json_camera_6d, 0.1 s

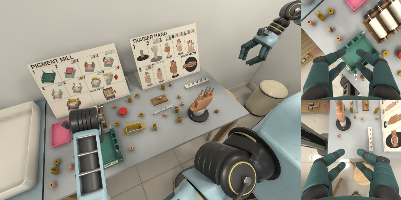R 457 -192 690, -43 70 57, -40 -71 58, 26, tips 18 -21 131, 19 21 131, -19 21 131, -19 -21 131. L -229 172 571, -24 53 81, 29 -76 58, 22, tips 19 19 131, 19 -19 131, -19 -20 131, -19 19 131. Base. Camera 676, -3 -62 -79
{"right": {"position": [0.457, -0.192, 0.690], "rotation": [-0.813, -0.022, -0.582, -0.395, -0.714, 0.578], "gripper": 0.026, "thumb": [0.018, -0.021, 0.131], "index": [0.019, 0.021, 0.131], "middle": [-0.019, 0.021, 0.131], "ring": [-0.019, -0.021, 0.131]}, "left": {"position": [-0.229, 0.172, 0.571], "rotation": [-0.927, -0.375, -0.032, 0.288, -0.761, 0.581], "gripper": 0.022, "thumb": [0.019, 0.019, 0.131], "index": [0.019, -0.019, 0.131], "middle": [-0.019, -0.020, 0.131], "ring": [-0.019, 0.019, 0.131]}, "base": [0.000, 0.000, 0.000]}

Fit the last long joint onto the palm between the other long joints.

{"right": {"position": [0.457, -0.192, 0.691], "rotation": [-0.813, -0.022, -0.582, -0.395, -0.714, 0.578], "gripper": 0.026, "thumb": [0.018, -0.021, 0.131], "index": [0.019, 0.021, 0.131], "middle": [-0.019, 0.021, 0.131], "ring": [-0.019, -0.021, 0.131]}, "left": {"position": [-0.283, 0.204, 0.571], "rotation": [-0.916, -0.266, -0.299, 0.025, -0.784, 0.621], "gripper": 0.023, "thumb": [0.019, 0.020, 0.131], "index": [0.019, -0.020, 0.131], "middle": [-0.019, -0.020, 0.131], "ring": [-0.019, 0.019, 0.131]}, "base": [0.000, 0.000, 0.000]}
